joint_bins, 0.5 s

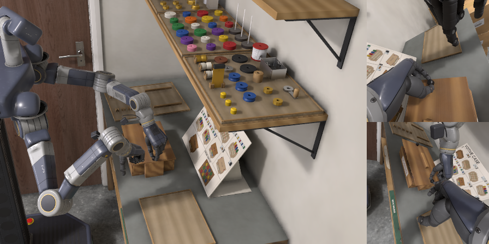R joints 71 55 -49 106 79 -101 -29, 423 -300 972, 0 0 -100, 68 74 0, 42, tips 15 8 124, 15 86 126, 7 43 74, -10 40 66, -21 39 60. L joints -9 78 -73 56 70 -60 0, 539 -196 923, 1 0 -100, -47 88 0, 6, tips 15 -33 124, 16 -62 126, 7 -45 63, -10 -42 56, -22 -42 51. Torso joints 536. Base. Camera 269 -1533 2026, 23 80 -56, 97 -24 5

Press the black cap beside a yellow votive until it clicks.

128 128 128 128 128 128 128 112 128 128 128 128 128 128 128 128 128 128 128 128 128 128 128 127 133 131 128 130 122 128 37 129 134 128 127 123 128 128 129 133 129 129 131 127 128 131 128 128 128 128
